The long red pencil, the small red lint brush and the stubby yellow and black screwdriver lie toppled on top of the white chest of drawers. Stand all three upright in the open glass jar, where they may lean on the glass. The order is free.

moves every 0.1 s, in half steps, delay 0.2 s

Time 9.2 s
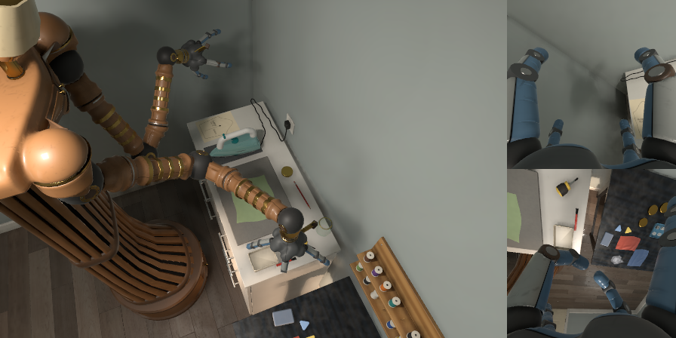C558 R529821358502600492480493402020t500480663i646500657m500520662r354500657e445770425 L447776585554552566577500436195t500610679i610500679m500390679r390500679e382799456

R528494539499464502500 L496498501
R528494539499462502500
R528494539498464500500
R523494534500468500500
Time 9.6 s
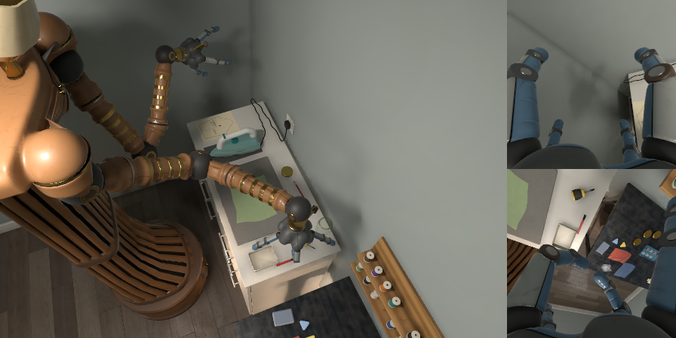C558 R536820367502600491512491401020t500480663i646500657m500520662r354500657e445769425 L446775587555550567577500436195t500610679i610500679m500390679r390500679e382800458

R520494530500472500500
R513494521500480500500
R507496513500488500500
R501498504
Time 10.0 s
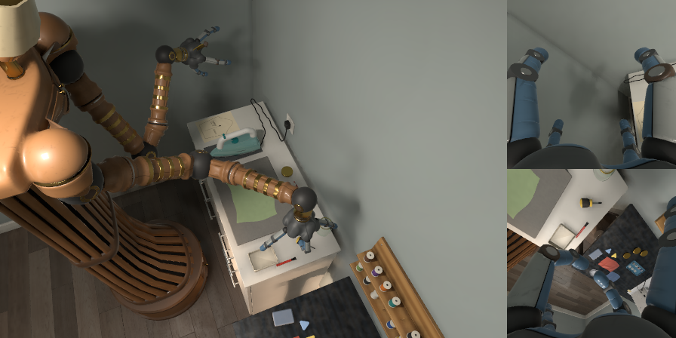C558 R541819374503599490532490406020t500480663i646500657m500520662r354500657e446769426 L446775587555550567577500436195t500610679i610500679m500390679r390500679e382800458

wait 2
R498498499500500500500
hold
L496498499
hold
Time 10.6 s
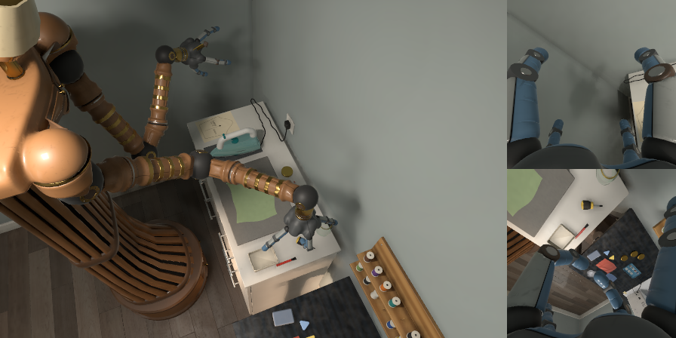C558 R541819374503599490534490407020t500480663i646500657m500520662r354500657e446769425 L446775587555550567577500436195t500610679i610500679m500390679r390500679e382800458

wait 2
Rr500500499
Rr516500512
hold
Rr516500511
Rr517500510
Rr517500509
